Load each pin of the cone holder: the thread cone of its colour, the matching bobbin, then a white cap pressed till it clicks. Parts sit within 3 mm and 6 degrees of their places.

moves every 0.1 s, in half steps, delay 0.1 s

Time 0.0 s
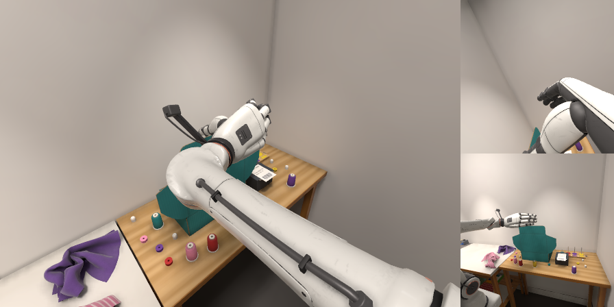C532 R502558391476530592588466534137t521485675i530648677m506649678r482650673l460647646e555551241

hold
Ri499500500m500497500
Ri497500500m500473498r500485502l500497502
Ri494500500m501438479r501441491l502469509
Ri493500499m502425446r502417458l509424494
Rm503448440r503433425l510416454
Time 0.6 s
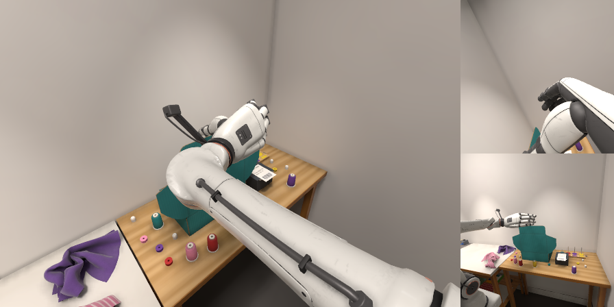C532 R502558391476530592588466534126t521485675i526648677m506614673r482623674l461636651e555551241

Rm502480460r502472437l506449436
Rr501496469l501488453
Rm500499491r501500493l500501482
Rr501500497l500502494
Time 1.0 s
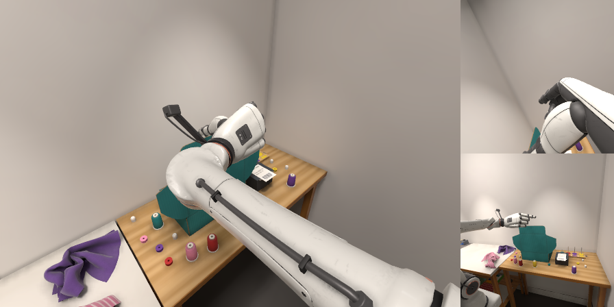C532 R502558391476530592588466533098t521484675i522643678m509562612r485557597l469554593e555551241

R500496500r500500498l501501496
R500488500l501500497e500488500
R500478500l501500498e500476500
R502468501e500464500
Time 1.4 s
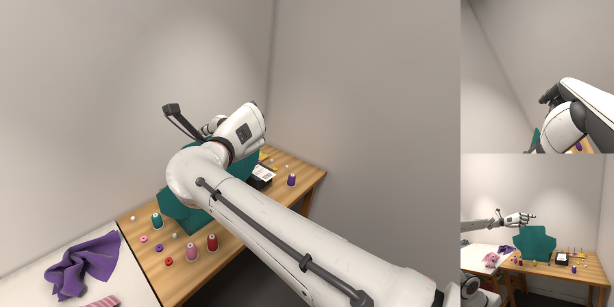C532 R502556391476530593588466533097t521484675i522643678m509562606r486557594l470555585e555549241

R502458501e500460500
R500448500e500458500
R500450500e500460500
R500456500e500460500
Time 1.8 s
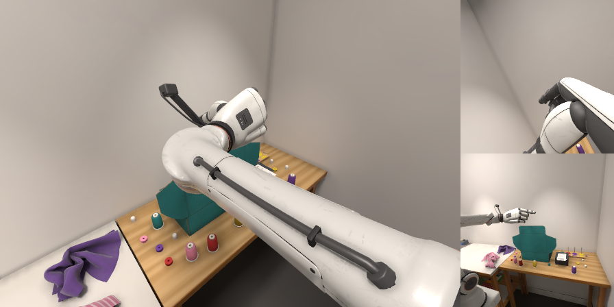C532 R502548391476530592588466533097t521484675i522643678m509562606r486557594l470555585e555542241

R500460500e500460500
R500460500e500460500
R502460501e500460500
R502460501e500460500
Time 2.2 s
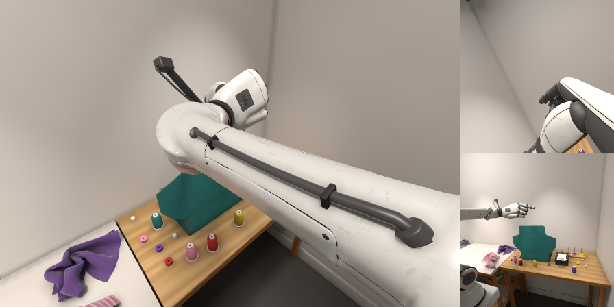C532 R502539391476530592588466534097t521484675i522643678m509562606r486557594l470555585e555533241

R500462500e500460500
R500458500e500458500
R500458500e500458500
R500456500e500458500
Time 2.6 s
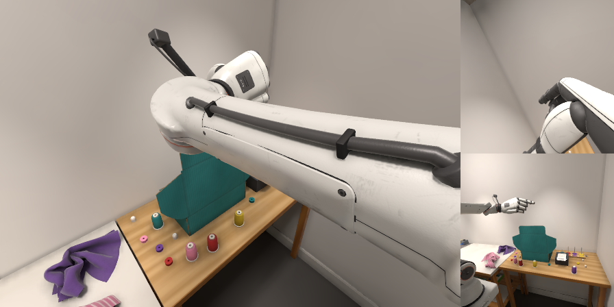C532 R502530391476530592588466534097t521484675i522643678m509562606r486557594l470555585e555525241

R500458500e500458500
R502460501e500458500
R502460501e500458500
R500458500e500458500
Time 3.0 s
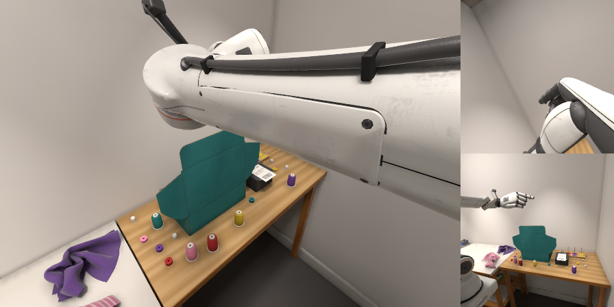C532 R502521391476530592588466533097t521484675i522643678m509562606r486557594l470555585e555515241

R500456500e500458500
R500460500e500460500
R500466500e500460500
R500476500e500462500
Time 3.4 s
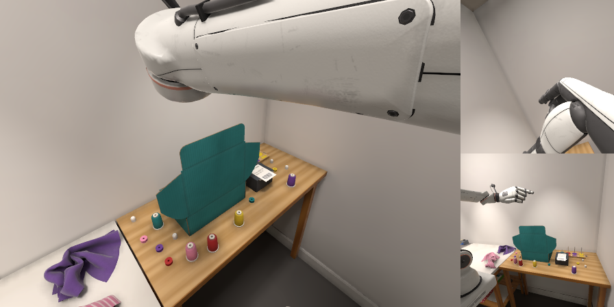C532 R502512391476530592588466533097t521484675i522643678m509562606r486557594l470555585e555506241

R502488501
hold
hold
hold
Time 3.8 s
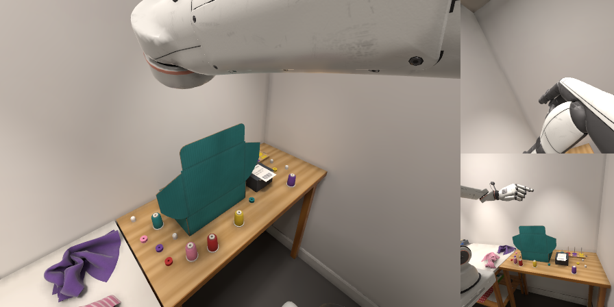C532 R502509391476530592588466534097t521484675i522643678m509562606r486557594l470555585e555502241

R500498500
hold
B500496500
B500485500
B500471500
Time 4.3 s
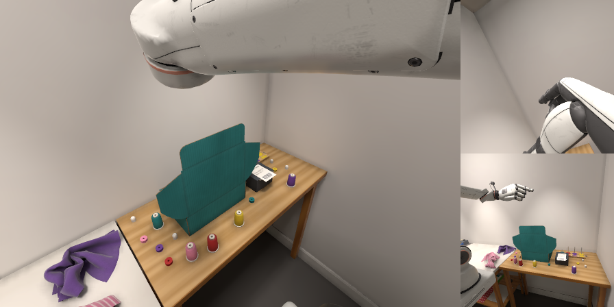C532 R502509391476530592588466533097t521484675i522643678m509562606r486557594l470555585e555502241

B500457499
B500447499
B499442499
B499441499
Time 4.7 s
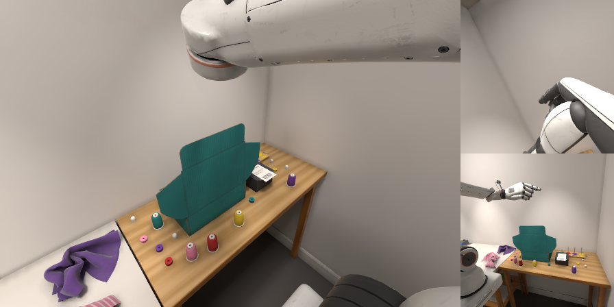C532 R515509403477530593588466533097t521484675i522643678m509562606r486557594l470555585e568502252

B500443499
B500449500
B500459500
B500472500
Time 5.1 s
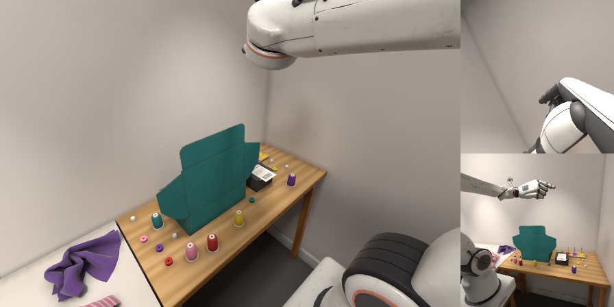C532 R536509420477530592588466533097t521484675i522643678m509562606r486557594l470555585e590502270

B500486500
hold
hold
hold
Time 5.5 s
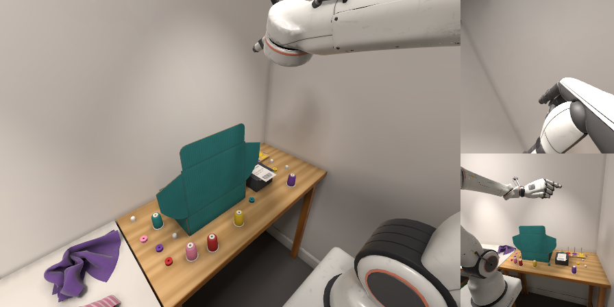C532 R540509423476530592588466533097t521484675i522643678m509562606r486557594l470555585e593502272

hold
R497508508498500499500t500501500i500501500
R492518514495500497500t500506501i500495500
R479532522491498492500t500511501i500490500
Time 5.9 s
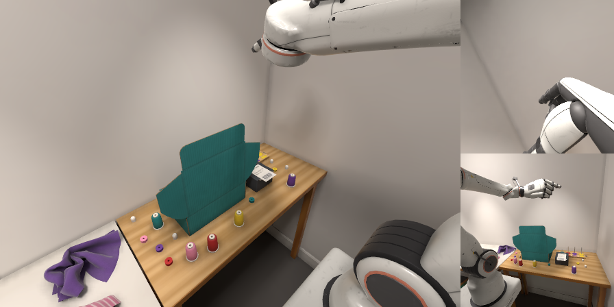C532 R539510424477531592588466534096t522485675i522643678m509562606r486557594l470555585e592501274

R466546528489494488500t500515501i500488500
R450558528483488485500t500513501i500489500
R437566525481484481500t500512500i500488500
R429570519479482480500t500512500i500489500
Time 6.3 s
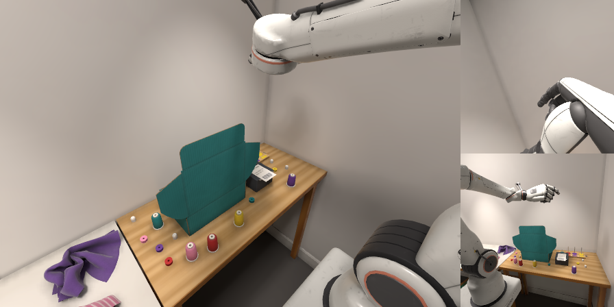C532 R531521429475543587582461542071t522502677i522627678m509562606r486557594l470555585e586498281

R423572513478480479500t500510500i500489500
R423570506477478481500t500510500i500489494
R421570502477476481500t500509498i500488487
R421568498478476479500t500509494i502488480
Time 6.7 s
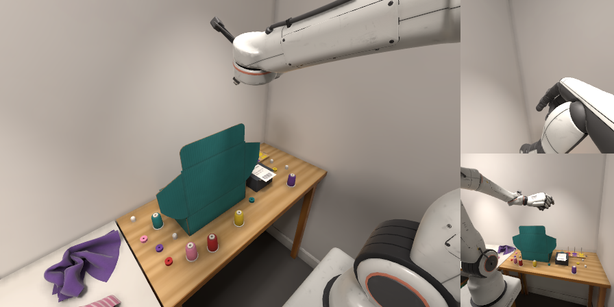C532 R514538431471560575568458560049t522516677i522610674m509562606r486557594l470555585e580496289

R420568495478478479500t500509488i502490485
R420568492479478477500t501508484i501497493
R423568492479478477500t500504491i500498499
R422570489479478477500t501505490
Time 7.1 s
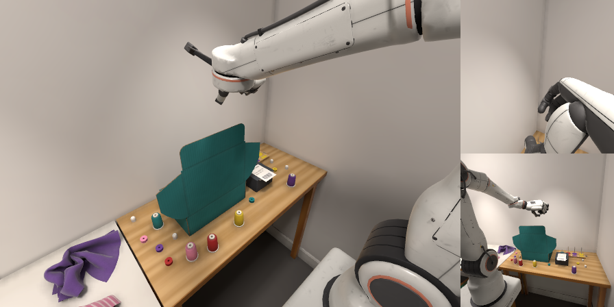C532 R496554430473576559550459576031t523529662i524600657m509562606r486557594l470555585e572495298

R423570487479478477500t501504494
R422570485480478476500t501504495
R423572483480478476500t500501500
R426574480480480476500t499501502i500496499m500500498r500500499l500500499
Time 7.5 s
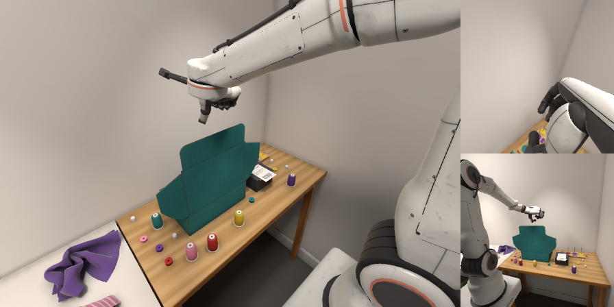C532 R482568427479587545533463587026t523533655i524598657m509562606r486557594l470555585e564495305

R427578478483480475500t500499500i500500499m500500499r500500499l501500500
R429578474485478474500t501502499i500501500r500501500l501500500
R431580471485478474500m500500501r500500501
R435580469487478475500
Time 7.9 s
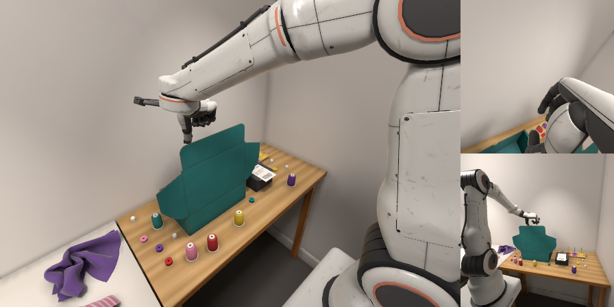C532 R466586421492595531513470595025t523534655i524598656m509562605r486557593l470556585e551498314

R438580466487478475500
R441580463489476476500
R441582459489476476500
R445584456490476478500
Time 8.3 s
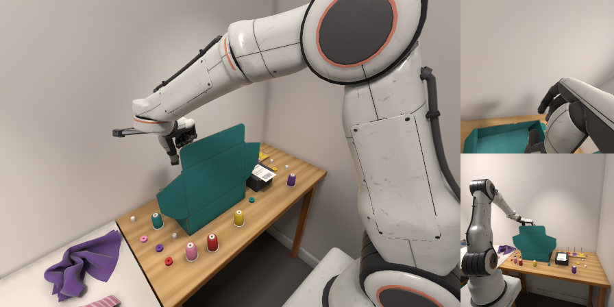C532 R451606412509597521489480597024t524535655i524598657m509562605r486557594l470555585e533507321

R447584453493474477500
R451584450493472477500
R452584449493472477500
R456584446494472480500
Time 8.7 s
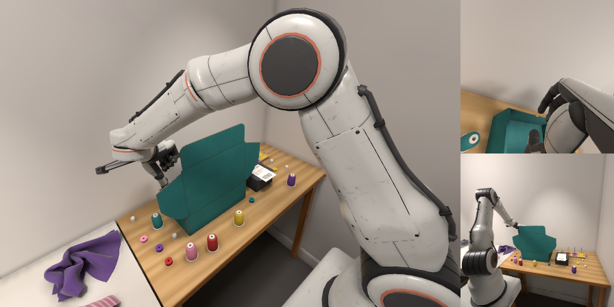C532 R441623403523596518470489595024t524535655i524598657m509562605r486557594l470555585e523513322

R460580447497472482500
R469570452498476485500
R475558461499480487500
R488540478499488494500
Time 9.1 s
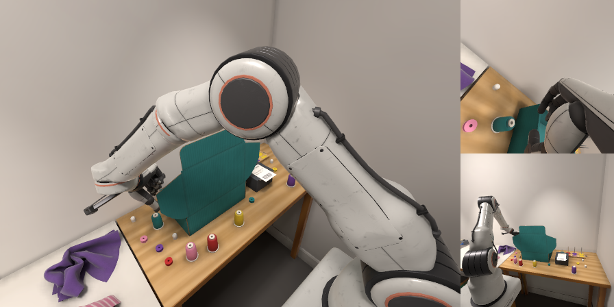C532 R432642391535591522449499586024t524535655i524598657m509562605r486557594l470555585e509524321

R498526492
R501510498499498502500
R503502499
hold
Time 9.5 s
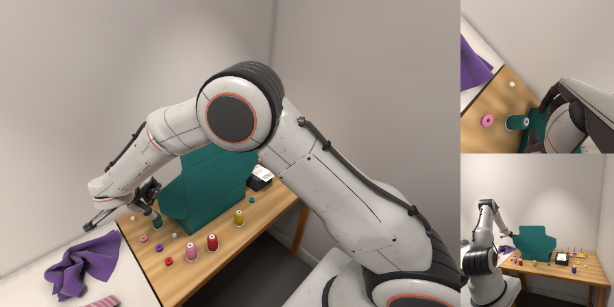C532 R430647389536590523446500584024t524535655i524598657m509562605r486557594l470555585e508526321

hold
hold
hold
R503496499
hold
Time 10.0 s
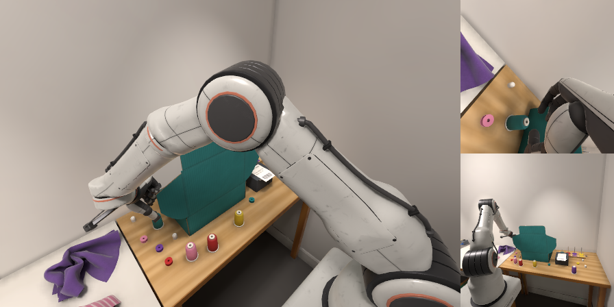C532 R430647389536591523446500584024t524535655i524598657m509562605r486557594l470555585e508525322

hold
hold
R505506503
R505514508
R506522509
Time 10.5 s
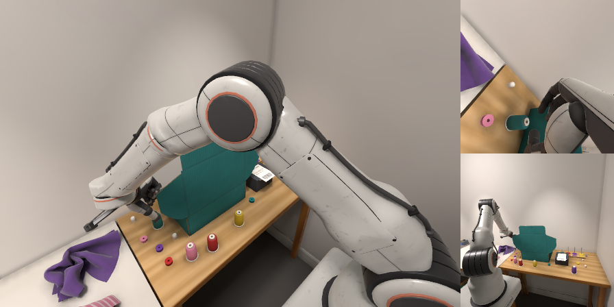C532 R431648390536591523446500584024t524535655i524598657m509562605r486557594l470555585e508525322

R503526507
R503532502
R504532500
R503526499
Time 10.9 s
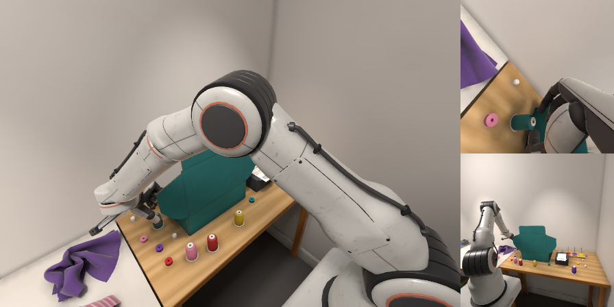C532 R431655391536591523446500584024t524535655i524598657m509562605r486557594l470555585e506529323

R503518499
R502508501
hold
R503498499
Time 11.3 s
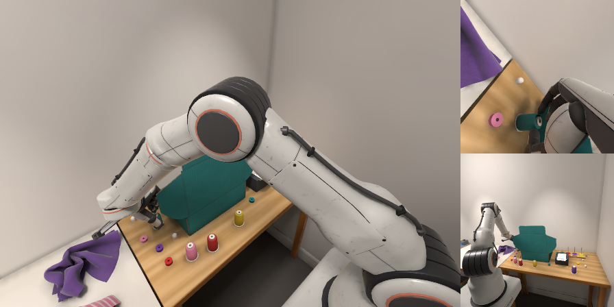C532 R431658391536591523446500584024t524535655i524598657m509562605r486557594l470555585e504531324

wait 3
R503500499t500505500i500495500
hold
Ri500495500
R502498501t501502500i501495500
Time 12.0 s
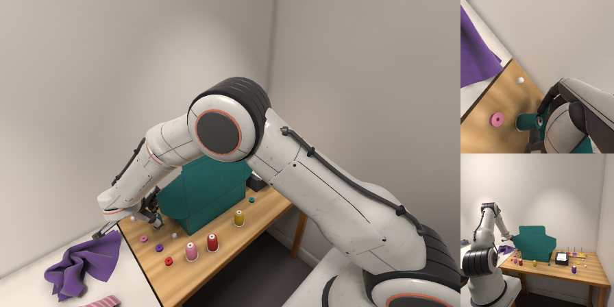C532 R431659391536591523446500584019t524539655i524595657m509562605r486557594l470555585e504531324

Ri501494500
Rt500498500i500499500
Rt499500499i500498498m500500499r500500499l500500499
Rt500504498i501496497m500500496r500500496l500500496
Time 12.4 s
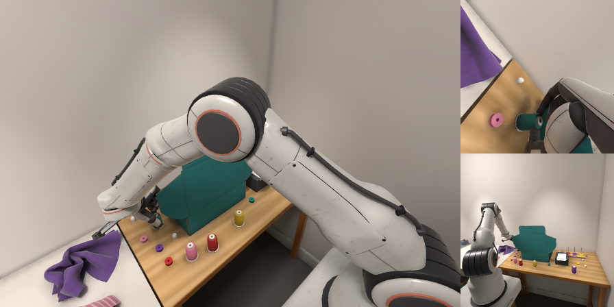C532 R431659391536591523446500584016t524539655i525591657m509562605r486557594l470555585e504531324

R503488499t500505498i501495498m500500495r500500496l501500496
R503472499m500500495r500500496l501501496
R504450500t501506499i501495499m500500495r500500496l501501496
R505432503502496501500m500500496r500500496
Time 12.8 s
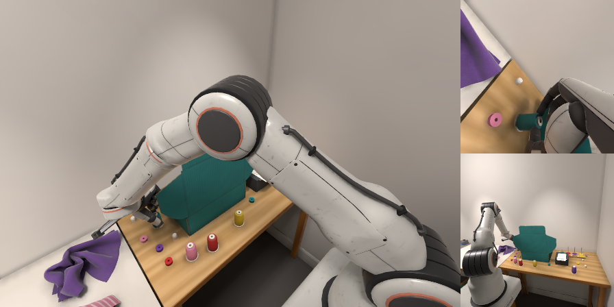C532 R431656391536591523445500584015t524540654i525590656m509562600r486557590l470556580e505530323

R508414510503492502500t501507498i500494498m500500496r500501496l500501497
R514402516503490502500m500500496r500501496l500501497
R520394522506486501500m500500496r500501496l500501497
R526396526508482503500i501494498m500500496r499501496l500501497
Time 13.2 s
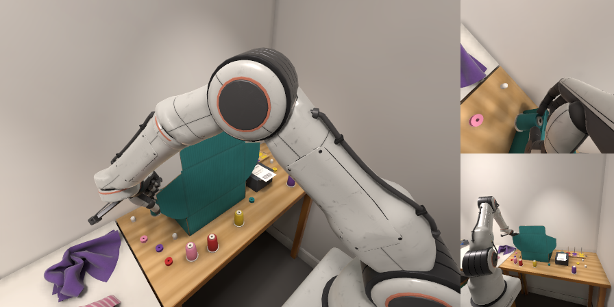C532 R433636394532590528440497580014t524541654i525590656m509562594r486557584l470558576e517517321

R532400532508480503500m500501497
R539404539511478502500m500502498r499502498l500501498
R544408544512476503500
R549416547512476503500
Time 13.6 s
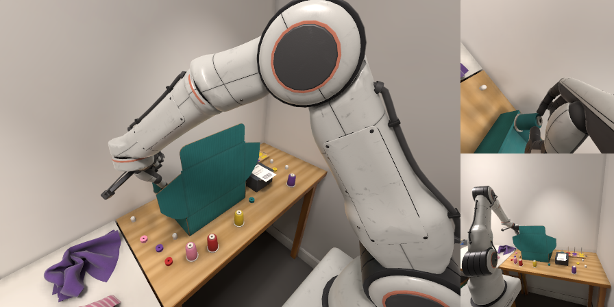C532 R438617401526589538430491570015t524541654i525590657m509563590r486558580l469559573e529508319

R556422554513474501500m500500499r500502499
R563428558513472501500
R570440562513470501500
R572452566512468500500
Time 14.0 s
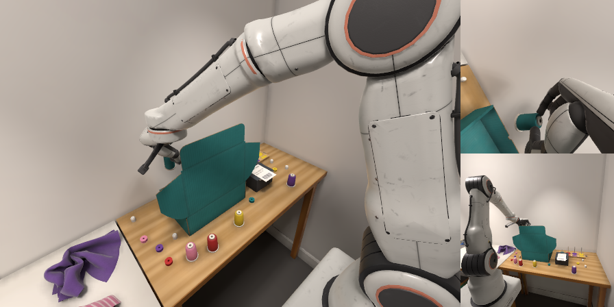C532 R449600413516584551417483553015t524541654i525590657m509564589r486561579l469559572e545500316

R573468569507468500500
R575482573503468499500
R575500573498470499500
R576508575497470498500
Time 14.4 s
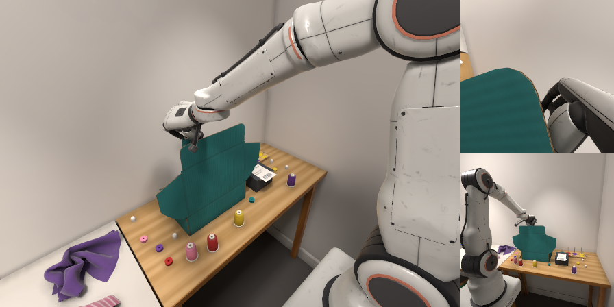C532 R463593428503581559407481530015t524541654i525590657m509564589r486561579l469559572e556498316

R573520576492472497500
R573528579492476497500
R572536578490478496500
R571538575490480496500
